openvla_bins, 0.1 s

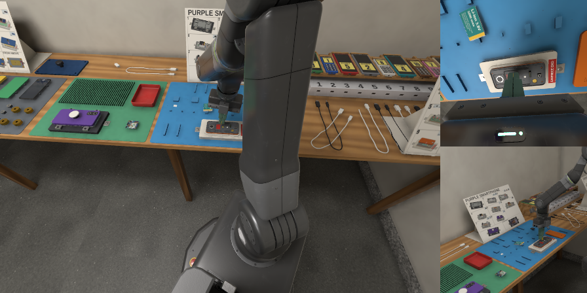R 7 -101 745, -11 57 82, 98 20 -1, 0. Base. Camera 597, 0 -58 -81

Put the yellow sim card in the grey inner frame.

127 131 128 129 125 124 0 128 128 128
